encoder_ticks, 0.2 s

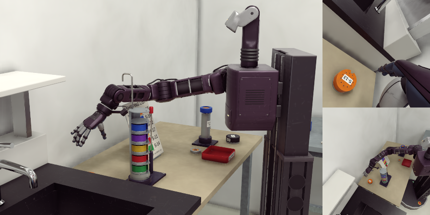R joints 73 27 -70 78 59 -63 5, 630 -55 151, 12 -14 -98, 75 66 0, 81, tips 11 -17 100, 19 97 101, 3 101 103, -12 107 94, -32 104 71. Torso joints 646. Base. Camera 410 1503 678, -3 -97 -24, -100 3 0
2875,2350,1254,2935,2717,1336,2101,81,11,-17,100,19,97,101,3,101,103,-12,107,94,-32,104,71,646,0,0,2048

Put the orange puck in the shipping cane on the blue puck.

2828,2260,1266,2790,2723,1403,2113,80,11,-18,101,19,98,100,3,102,103,-12,107,94,-33,105,70,646,0,0,2048
